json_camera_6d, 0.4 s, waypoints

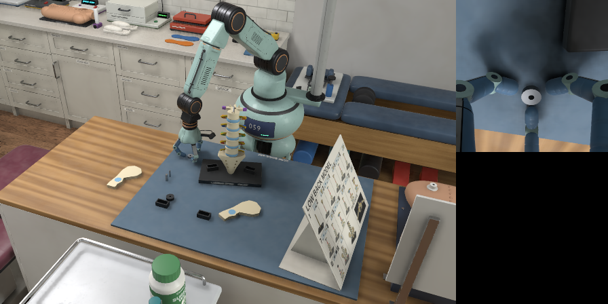R -155 22 1795, -3 82 57, -60 44 -67, 37, tips 0 -27 133, 23 13 133, -23 13 132. Base. Camera 1054, 3 -82 -57
{"arm": {"position": [-0.155, 0.022, 1.795], "rotation": [0.803, 0.363, -0.473, -0.595, 0.441, -0.672], "gripper": 0.037, "thumb": [0.000, -0.027, 0.133], "index": [0.023, 0.013, 0.133], "middle": [-0.023, 0.013, 0.132]}, "base": [0.000, 0.000, 0.000]}

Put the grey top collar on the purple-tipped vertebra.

{"arm": {"position": [-0.155, 0.023, 1.795], "rotation": [0.803, 0.363, -0.473, -0.595, 0.440, -0.672], "gripper": 0.028, "thumb": [0.000, -0.021, 0.133], "index": [0.019, 0.011, 0.132], "middle": [-0.019, 0.011, 0.132]}, "base": [0.000, 0.000, 0.000]}
